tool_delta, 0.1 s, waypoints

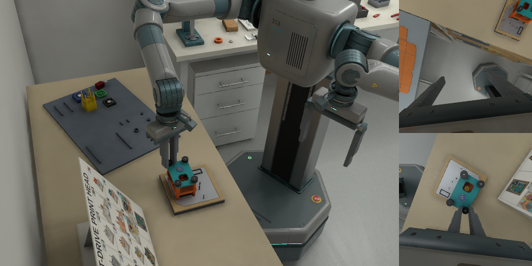R -55 944 944, 0 100 0, -77 0 -64, 20. L 375 792 859, 0 100 0, -74 0 67, 128. Base. Camera 1043, 3 66 75, 100 -4 0

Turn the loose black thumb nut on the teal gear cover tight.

R500500499500500500508 L500500500500500500500 B500500500
